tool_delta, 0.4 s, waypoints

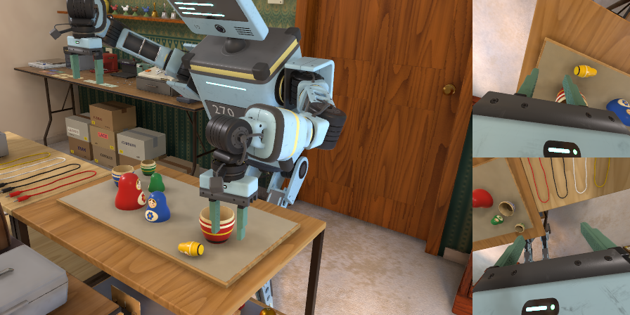R -455 244 1308, 0 100 0, -80 0 61, 110. L -2 453 767, 2 100 -5, -89 4 46, 49. Base. Camera 551, 1 35 94, 100 -3 0

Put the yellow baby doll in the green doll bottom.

R500500500 L503525498512511451500 B500500500
